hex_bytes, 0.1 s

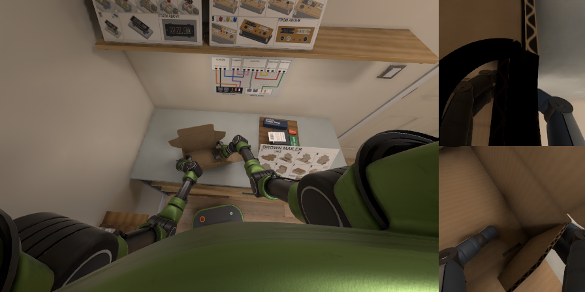R -38 940 470, -64 63 43, 27 -34 90, 54, tips 0 -28 143, 12 44 146, -12 43 147. L -243 939 400, -16 72 67, -98 -2 -20, 8, tips 0 10 145, 12 -15 147, -12 -17 146. Base. Camera 966, 0 88 47, 100 0 0

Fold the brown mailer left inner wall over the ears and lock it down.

8008008008008008008958008008008008008008008008007F88007F981480B7F0E99800800800800800800800819800800800800
